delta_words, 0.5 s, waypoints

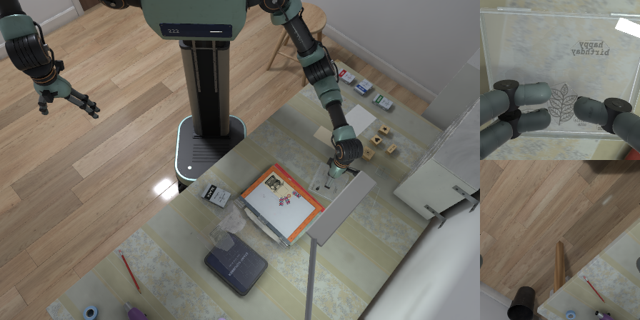R -477 837 589, 0 100 0, 100 0 0, 126, tips 0 -75 146, 12 74 147, -12 74 147. L 393 1214 553, 0 100 0, -49 0 -87, 16, tips 0 19 130, 12 -14 130, -12 -14 131. Camera 1242, 3 89 46, 100 -3 0

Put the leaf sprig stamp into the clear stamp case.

R right 0 L down 10 tipaway 0 close 15t500496498i500502499m500502499
